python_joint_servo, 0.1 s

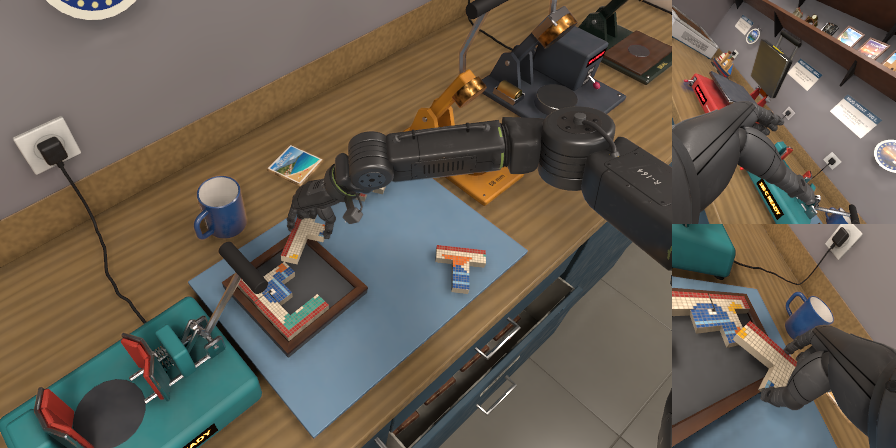R joints 71 53 -81 76 71 -46 21, 638 -325 934, -2 5 -100, 99 11 -1, 33, tips 16 12 105, 16 76 107, 6 38 53, -8 36 48, -16 30 50. L joints -4 16 24 143 50 -54 72, 457 240 1162, 60 -80 -3, -80 -59 -8, 81, tips 13 10 103, 18 -89 104, 3 -89 105, -11 -90 102, -24 -88 86. Torso joints 764. Base. Camera 375 203 1700, 23 -57 -79, -93 -37 -1
right.servo_j([1.245, 0.929, -1.418, 1.321, 1.238, -0.796, 0.374])
right.gripper.move(0.033)
right.move_thumb(0.016, 0.012, 0.105)
right.move_index(0.016, 0.076, 0.107)
right.move_middle(0.006, 0.038, 0.053)
right.move_ring(-0.008, 0.036, 0.048)
right.move_little(-0.016, 0.030, 0.050)
left.servo_j([-0.067, 0.282, 0.424, 2.500, 0.875, -0.940, 1.262])
left.gripper.move(0.081)
left.move_thumb(0.013, 0.010, 0.103)
left.move_index(0.018, -0.089, 0.104)
left.move_middle(0.003, -0.089, 0.105)
left.move_ring(-0.011, -0.090, 0.102)
left.move_little(-0.024, -0.088, 0.086)
torso.move(0.764)
base.move(0.000, 0.000, 0.000)

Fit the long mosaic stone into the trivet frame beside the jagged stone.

right.servo_j([1.258, 0.878, -1.434, 1.364, 1.019, -0.887, 0.749])
right.gripper.move(0.018)
right.move_thumb(0.019, 0.052, 0.090)
right.move_index(0.017, 0.034, 0.099)
right.move_middle(0.006, 0.038, 0.052)
right.move_ring(-0.009, 0.035, 0.047)
right.move_little(-0.015, 0.030, 0.051)
left.servo_j([-0.067, 0.283, 0.425, 2.500, 0.876, -0.939, 1.261])
